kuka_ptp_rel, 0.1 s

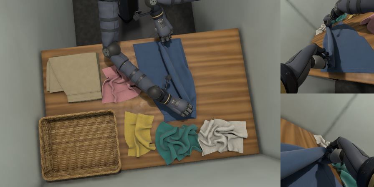R joints 41 34 -29 64 82 -24 -40, 760 -288 59, 58 23 -78, 73 29 62, 0, tips 11 50 120, 19 61 125, 1 61 126, -13 54 122, -28 56 110. L joints 76 -7 -96 113 28 -107 103, 383 -149 90, 20 -3 -98, -97 16 -21, 0, tips 18 -53 119, 23 -64 127, 3 -53 124, -13 -51 122, -28 -53 109. Torso joints 639. Base. Camera 609 -501 1169, -7 6 -100, 65 76 0

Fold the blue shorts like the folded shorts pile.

R: PTP_REL {A1 -1.12, A2 -1.25, A3 2.72, A4 -1.37, A5 6.08, A6 -0.83, A7 -8.18}
L: PTP_REL {A1 -1.66, A2 -1.65, A3 -0.18, A4 -2.15, A5 -0.71, A6 -1.80, A7 -1.06}
